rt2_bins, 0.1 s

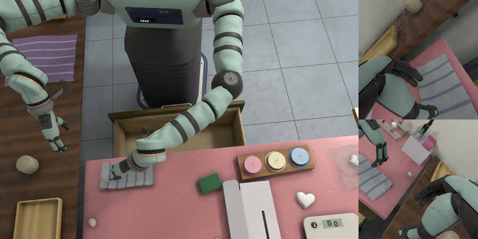R 612 -220 568, -2 11 -99, 98 17 0, 46, tips 13 10 105, 18 68 105, 4 68 105. L 681 -43 474, -1 -2 -100, -42 91 -1, 45, tips 13 -10 104, 18 -68 105, 3 -68 105. Base. Camera 850 174 1364, -37 -7 -93, -9 100 -4

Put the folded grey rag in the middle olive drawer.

0 128 128 128 128 128 128 111 128 128 128 128 128 128 128 128 128 126 125 127 129 127 116 113 128 128 128 128 128 128 128 128 128 128 128 128
